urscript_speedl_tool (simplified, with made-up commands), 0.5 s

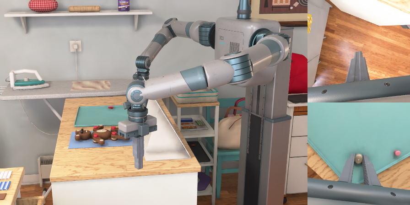R -62 717 2311, 0 100 0, -79 0 61, 22. L -56 626 1339, 0 100 0, 81 0 59, 0. Base. Camera 736, 0 29 96, 100 1 0

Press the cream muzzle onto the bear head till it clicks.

right: speedl(in_tool([0.092, -0.014, -0.073, 0.01, 0.00, 0.13]), a=5)
right: rq_move(229)
left: speedl(in_tool([0.000, 0.000, 0.000, 0.00, 0.00, 0.00]), a=5)
left: rq_move(255)
set_base([0.000, 0.000, 0.000])
